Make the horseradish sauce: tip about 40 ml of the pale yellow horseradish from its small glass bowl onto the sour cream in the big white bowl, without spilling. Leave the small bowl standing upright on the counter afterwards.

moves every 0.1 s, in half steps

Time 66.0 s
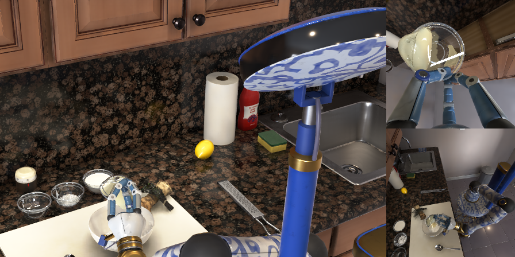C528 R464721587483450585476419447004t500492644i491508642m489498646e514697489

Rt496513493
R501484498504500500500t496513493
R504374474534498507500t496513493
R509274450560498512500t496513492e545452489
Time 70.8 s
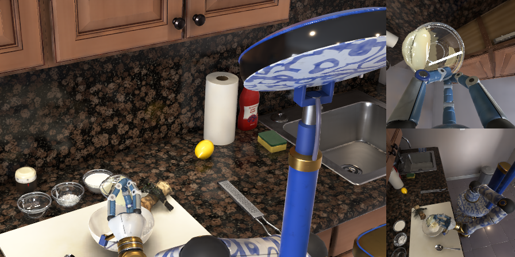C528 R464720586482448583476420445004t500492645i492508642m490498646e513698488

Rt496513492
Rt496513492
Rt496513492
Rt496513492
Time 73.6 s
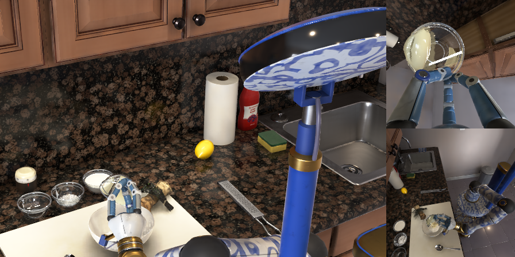C528 R464720586482448583476420445004t500492645i492508642m489498646e513698488

Rt496513492
Rt496513492
Rt496513492
Rt496513492
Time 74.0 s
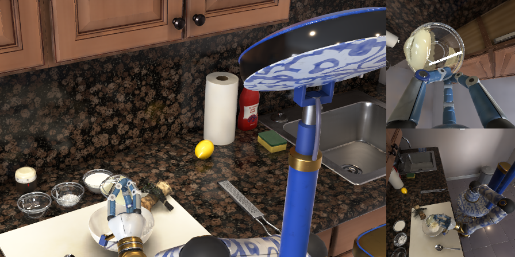C528 R464720586482448583476420445004t500492644i492508642m489498646e513698488

Rt496513493
Rt496513493
Rt496513493
Rt496513492
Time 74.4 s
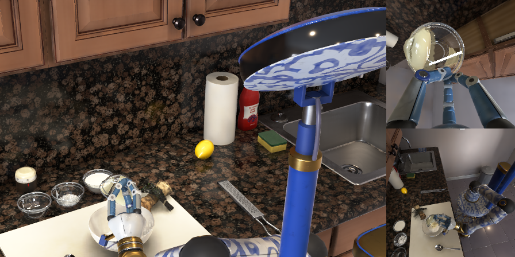C528 R464720586482448583476420445004t500492645i492508642m489498646e513698488

Rt496513492
Rt496513492
Rt496513492
Rt496513493
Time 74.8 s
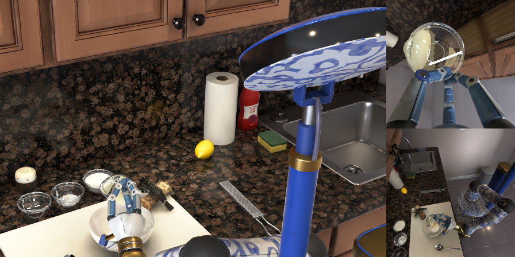C528 R464720586482448583476420445004t500492644i492508642m489498646e513698488

Rt496513493
Rt496513492
Rt496513492
Rt496513492
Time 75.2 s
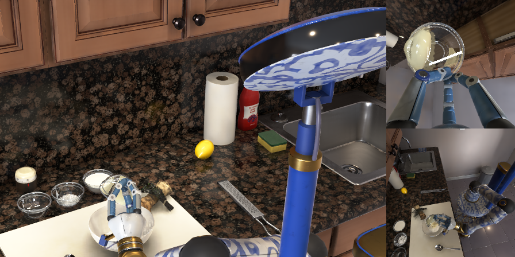C528 R464720586482448583476420445004t500492644i492508642m489498646e513698488

Rt496513492
Rt496513493
Rt496513493
Rt496513493
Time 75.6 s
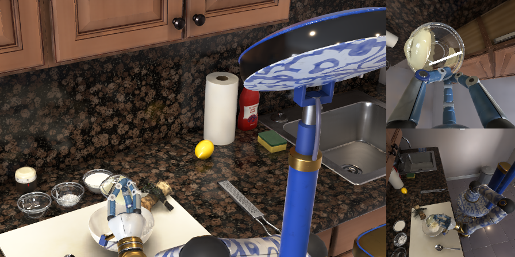C528 R464720586482448583476420445004t500492645i492508642m489498646e513698488

Rt496513492
Rt496513492
Rt496513492
Rt496513492
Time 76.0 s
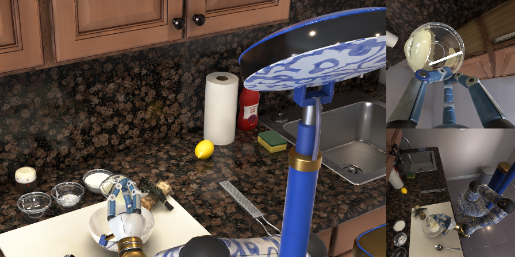C528 R464720586482448583476420445004t500492644i492508642m489498646e513698488

Rt496513493
Rt496513493
Rt496513493
Rt496513492
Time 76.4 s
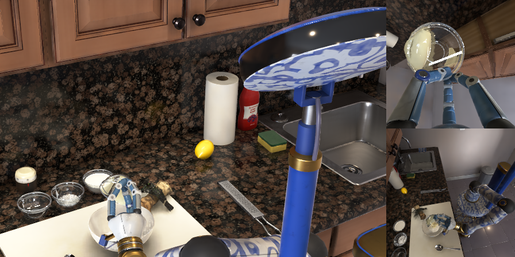C528 R464720586482448583476420445004t500492645i492508642m489498646e513698488

Rt496513492
Rt496513492
Rt496513492
Rt496513493
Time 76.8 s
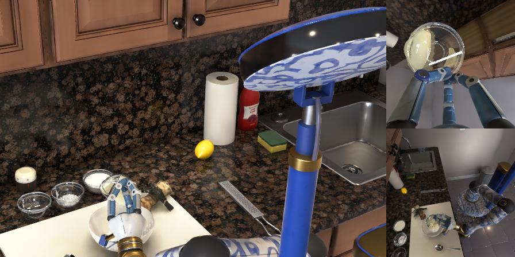C528 R464720586482448583476420445004t500492644i492508642m489498646e513698488

Rt496513493
Rt496513493
Rt496513492
Rt496513492
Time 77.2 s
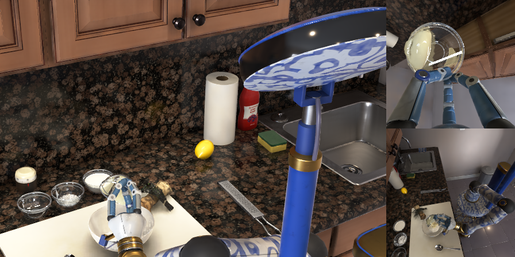C528 R464720586482448583476420445004t500492644i492508642m489498646e513698488

Rt496513492
Rt496513492
Rt496513493
Rt496513493
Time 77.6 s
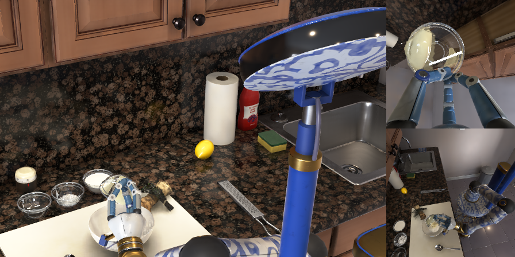C528 R464720586482448583476420445004t500492644i492508642m489498646e513698488

Rt496513493
Rt496513492
Rt496513492
Rt496513492
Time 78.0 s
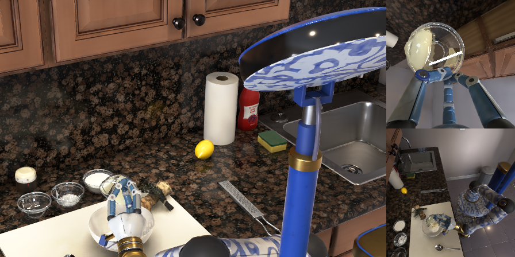C528 R464720586482448583476420445004t500492644i492508642m489498646e513698488

Rt496513492
Rt496513492
Rt496513493
Rt496513493
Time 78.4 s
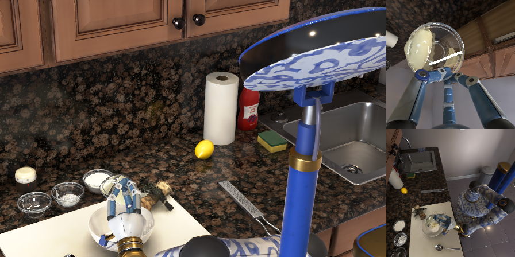C528 R464720586482448583476420445004t500492644i492508642m489498646e513698488

Rt496513493
Rt496513492
Rt496513492
Rt496513492
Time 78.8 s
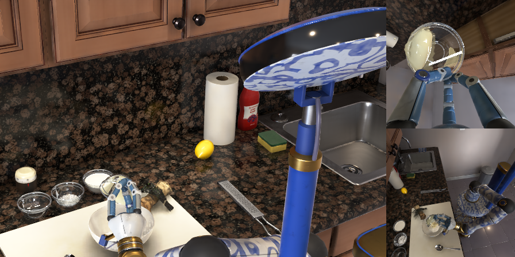C528 R464720586482448583476420445004t500492644i492508642m489498646e513698488

Rt496513492
Rt496513493
Rt496513493
Rt496513493
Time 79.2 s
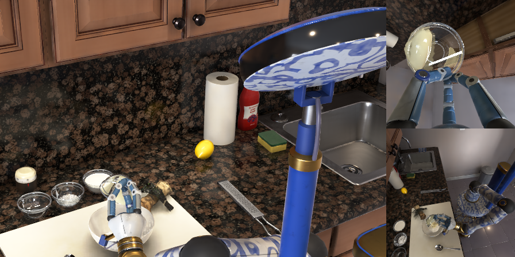C528 R464720586482448583476420445004t500492645i492508642m489498646e513698488

Rt496513492
Rt496513492
Rt496513492
Rt496513492
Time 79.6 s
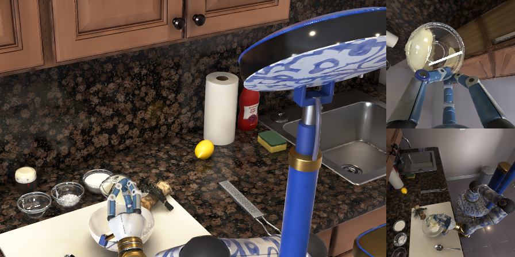C528 R464720586482448583476420445004t500492644i492508642m489498646e513698488

Rt496513493
Rt496513493
Rt496513493
Rt496513492
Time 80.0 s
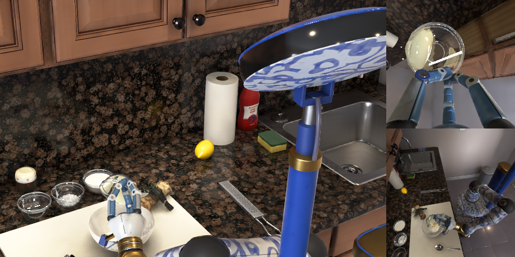C528 R464720586482448583476420445004t500492645i492508642m489498646e513698488

Rt496513492
Rt496513492
Rt496513492
Rt496513492
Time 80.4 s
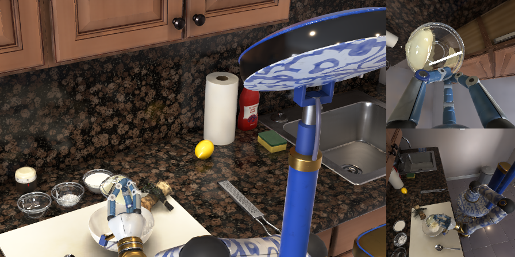C528 R464720586482448583476420445004t500492644i492508642m489498646e513698488

Rt496513493
Rt496513493
Rt496513493
Rt496513492
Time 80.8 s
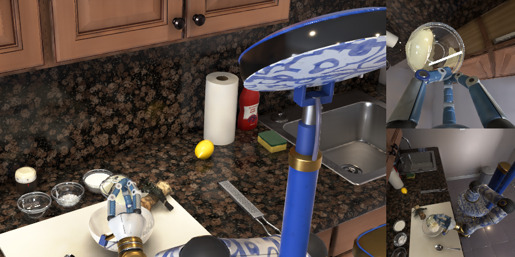C528 R464720586482448583476420445004t500492645i492508642m490498646e513698488

Rt496513492
Rt496513492
Rt496513492
Rt496513493
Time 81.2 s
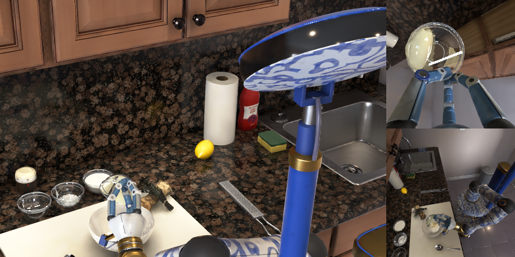C528 R464720586482448583476420445004t500492644i492508642m490498646e513698488

Rt496513493
Rt496513493
Rt496513492
Rt496513492
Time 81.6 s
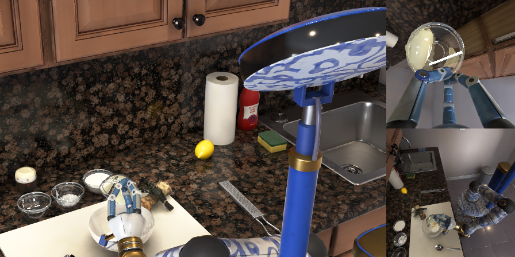C528 R464720586482448583476420445004t500492644i492508642m490498646e513698488

Rt496513492
Rt496513492
Rt496513493
Rt496513493
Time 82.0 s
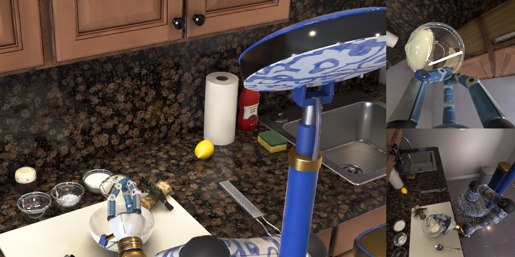C528 R464720586482448583476420445004t500492644i492508642m490498646e513698488

Rt496513492
Rt496513492
Rt496513492
Rt496513492
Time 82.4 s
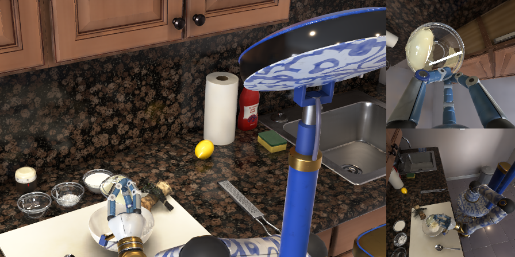C528 R464720586482448583476420445004t500492644i492508642m489498646e513698488

Rt496513493
Rt496513493
Rt496513493
Rt496513492
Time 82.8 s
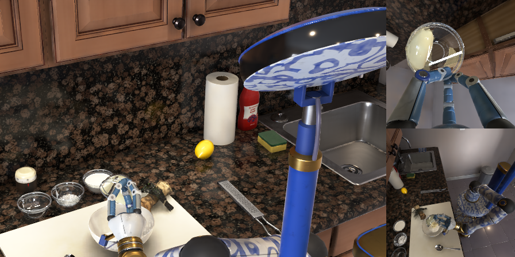C528 R464720586482448583476420445004t500492645i492508642m489498646e513698488

Rt496513492
Rt496513492
Rt496513492
Rt496513493
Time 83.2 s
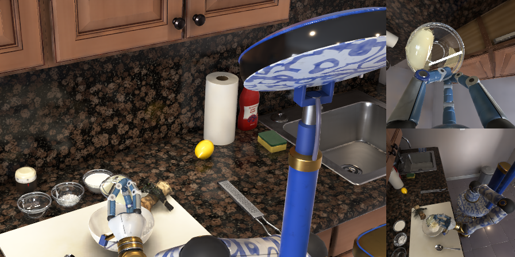C528 R464720586482448583476420445004t500492644i492508642m490498646e513698488

Rt496513493
Rt496513493
Rt496513492
Rt496513492
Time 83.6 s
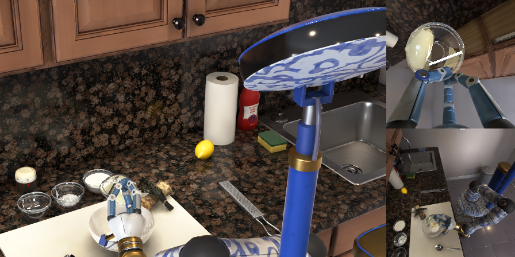C528 R464720586482448583476420445004t500492644i492508642m489498646e513698488

Rt496513492
Rt496513492
Rt496513493
Rt496513493
